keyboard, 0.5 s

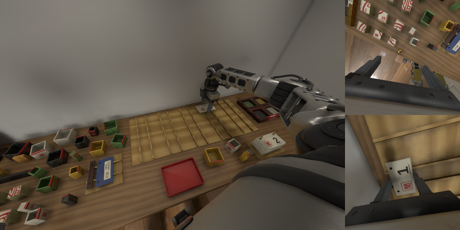R 189 462 527, 0 100 0, 31 0 -95, 57. L -401 333 -20, 0 100 0, 86 0 52, 110. Base. Head -31 45. Camera 487, 0 71 71, 100 0 0

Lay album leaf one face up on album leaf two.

R> d12 r53 s14 x3
